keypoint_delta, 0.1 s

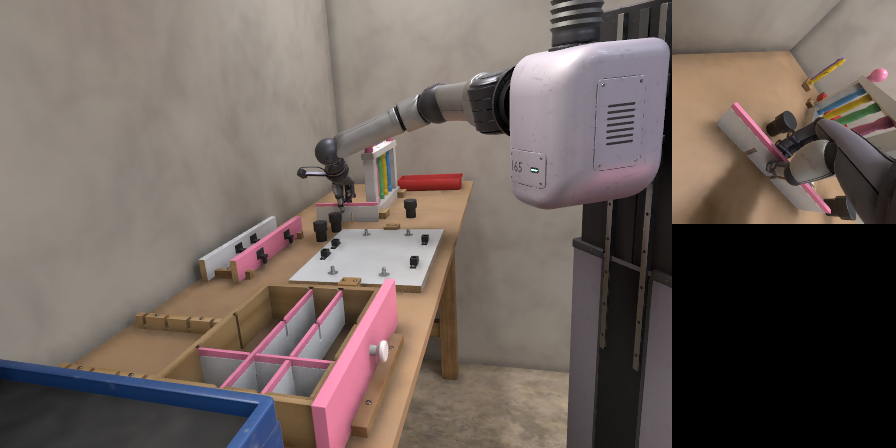R -9 312 1304, 2 100 3, 33 -4 94, 3, tips 13 29 105, 20 44 106, 5 44 105, -8 34 55. Base. Camera 1135, -3 27 96, 100 10 0

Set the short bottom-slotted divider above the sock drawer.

R500500500502499504499499496t500507498i499499499m500496499r500500498 B500500500
